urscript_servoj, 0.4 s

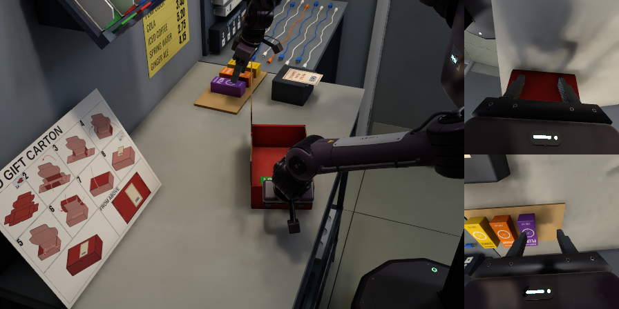R joints 98 54 -111 72 -65 -3 134, 618 -428 108, 27 -13 -95, 42 91 0, 62. L joints 91 37 -118 80 -38 31 47, 545 101 38, -5 -57 -82, 100 -9 0, 69. Torso joints 765. Base. Camera 727 1039 891, -5 -80 -60, -100 6 -1
servoj([1.7155, 0.9392, -1.9299, 1.2573, -1.1382, -0.0584, 2.3310]) # right
rq_move(111) # right
servoj([1.5809, 0.6460, -2.0606, 1.3949, -0.6599, 0.5435, 0.8159]) # left
rq_move(94) # left
set_torso([0.765])
set_base([0.000, 0.000, 0.0000])

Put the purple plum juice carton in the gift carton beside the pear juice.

servoj([1.6451, 0.8498, -1.9536, 0.9286, -1.0632, 0.0651, 2.1519]) # right
servoj([1.5826, 0.6495, -2.0594, 1.4002, -0.6605, 0.5418, 0.8175]) # left
set_base([0.000, 0.000, -0.0003])
